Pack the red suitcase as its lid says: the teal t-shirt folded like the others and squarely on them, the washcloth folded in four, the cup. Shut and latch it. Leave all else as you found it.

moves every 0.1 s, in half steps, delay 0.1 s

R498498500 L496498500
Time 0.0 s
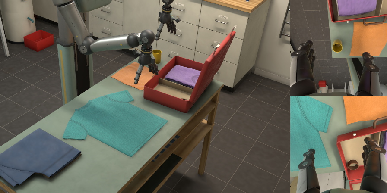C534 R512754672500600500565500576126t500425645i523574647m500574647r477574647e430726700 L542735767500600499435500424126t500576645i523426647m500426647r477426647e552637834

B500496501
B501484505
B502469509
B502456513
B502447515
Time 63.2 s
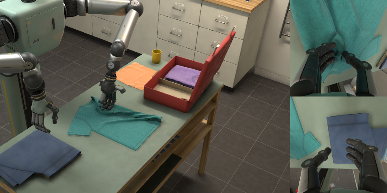C534 R409747557519598498444509418040t500471645i523528646m500528647r477528646e327666536 L461780636483594470454466418016t500517645i523486647m500484646r477486647e493678720

L496498498t500496500i500505500m500504500r500505500
L496498498t500495500i500506500m500505500r500505500
Lt500495500i500506500m500505500r500506500
Lt500495500i500506500m500505500r500506500
Lt500495500i500506500m500505500r500506500
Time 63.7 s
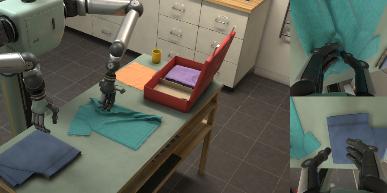C534 R409747557519598498444509418040t500471645i523528646m500528647r477528646e327666536 L460780635483594470454466418004t500511645i523494647m500490647r477494647e493678719

Lt500495500i500506500m500505500r500506500
Lt500495500m500505500
Lt500495500m500506500
Lt500494499m500507499
Lt500497498i500502499m500503498r500502499
Lt500493497i500503498m500506497r500503498
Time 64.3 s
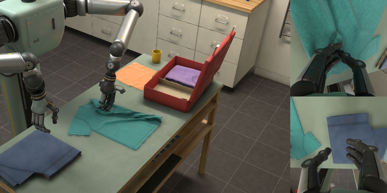C534 R409747557519598498444509418040t500471645i523528646m500528647r477528646e327666536 L460780635483594470454466418000t500507645i523501646m500493648r477500646e493678719

Lt500490495i500504497m500508496r500505497
L500498502t500490495i500504498
L500498504r500503499
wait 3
R504498506 L498496500502500498500
R508500510i500499500m500499500r500499500 L496492498506500496500t500494497i500498500m500508497r500498500
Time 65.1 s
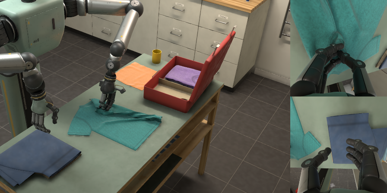C534 R409747557519598498444509418040t500471645i523528646m500528647r477528646e327666536 L460780636483594470454466418000t500505645i523504644m500492648r477504645e493677719

R512500512500498500500 L494490494508502496500t500500499i500492502m500503498r500492501
R514500514t500501500 L494490494508502494500t500501500i500492502r500492502
R516502516 L494490494510502494500t500504500i500490502m500500499r500490502
R518502518i500499500r500499500 L494490494510502494500t500501500i500495501m500502499r500495501
R518502518502500500500 L494492494510502494500t500504500i500494500m500498499r500494500
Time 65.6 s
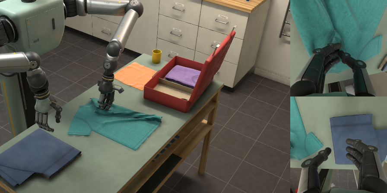C534 R412748560519598498444509417039t500471645i523528646m500527647r477527646e332665536 L459778634487596477451474417000t500508645i523497646m500492647r477496646e493675712

R520504520t500501500m500499500r500499500 L492494494512502494500t500501500i500498500m500500499r500498500
R522506520502500502500t500503499 L490494494512502494500t500504500i500495500m500496500r500495500e490484448
R524506522t500506499i500498500m500497500r500498500e542492500 L492496494510502492500t500502500i500498500m500499500r500498500e490484454
R526506522t500501500i500500501m500499500r500500501 L494498496508502494500t500505500i500495500m500495500r500495500
R526508524500500500500t500503500i500498500m500498500r500498500 L494498496508500494500t500502500i500498500m500499500r500499500
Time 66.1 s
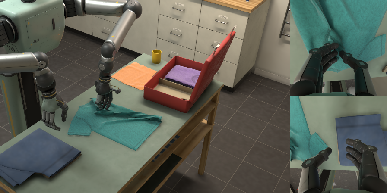C534 R419750565518598500444510417033t500474644i523526646m500525646r477526646e343664536 L457777632493599488448486416004t500511645i523490646m500490647r477490646e490670698

R528512528502500502500t500499500m500499500r500499500 L496502498508500494500t500504500i500495500m500496500r500496500
R530512526r500498500 L496504498508502496500t500502500i500498500m500498500r500498500
R530512526502500502500t500499500 L496508498508502496500t500505500i500495500m500495500r500495500
R530514528t500501500i500499500m500499500 L494510498506502496500t500502500i500499500m500498500r500499500
R532514530502498502500t500502500r500499500 L496512500506502496500t500504500i500496500m500496500r500496500
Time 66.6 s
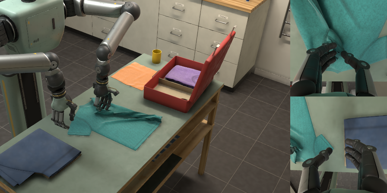C534 R426753571516599501444510418033t500474645i523525646m500524646r477524647e353665537 L457778631497600495447494415012t500515645i523486646m500486647r477486646e488670691

R532514530t500501500r500499500 L496514502t500507500i500494500m500494500r500493500
R534516530502500502500t500501500r500498500 L498514500504500498500t500510500i500490500m500490500r500490500
R536518530t500504499i500497499m500498499r500497499 L498514500t500511500i500490500m500489500r500489500
R538520534500500504500t500501500i500498500m500498500r500499500 L498512500502500498500
R542522536500500504500t500502500i500499500m500499500r500498500e570506528 L498510502t500501500i500499500m500499500r500498500
